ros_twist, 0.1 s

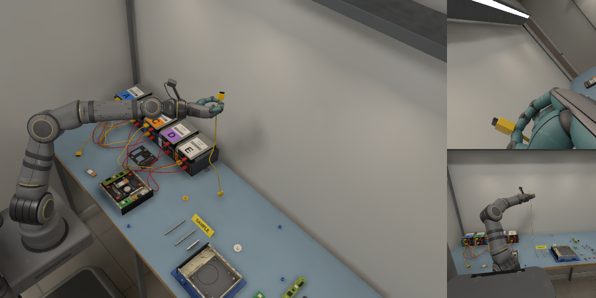R 633 -232 506, 100 -8 -1, -8 -100 -1, 0, tips 16 31 91, 17 42 92, 5 38 54. Base. Camera -51 -797 1203, 55 43 -72, 69 -72 10

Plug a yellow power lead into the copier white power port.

twist: {linear: {x: -0.006, y: 0.105, z: 0.029}, angular: {x: -0.03, y: -0.07, z: -0.30}}
gripper: {position: 0.000}
thumb: {thumb_x: -0.001, thumb_y: 0.010, thumb_z: -0.006}
index: {index_x: 0.000, index_y: 0.000, index_z: 0.000}
middle: {middle_x: 0.000, middle_y: 0.000, middle_z: 0.000}
cmd_vel: {linear: {x: 0.000, y: 0.000}, angular: {z: 0.00}}
